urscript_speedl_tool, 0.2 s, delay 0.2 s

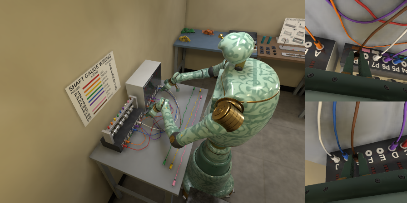R 38 950 1167, -61 75 26, -40 -1 -92, 13. L -89 948 864, -59 77 25, -39 0 -92, 13. Base. Camera 1014, -3 68 73, 100 5 0

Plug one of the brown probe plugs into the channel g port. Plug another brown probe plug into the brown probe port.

speedl(in_tool([0.007, 0.004, 0.044, 0.00, 0.00, 0.00]), a=5) # right
rq_move(255) # right
speedl(in_tool([0.006, 0.001, 0.046, 0.00, 0.00, 0.00]), a=5) # left
rq_move(255) # left
set_base([0.000, 0.000, 0.00])
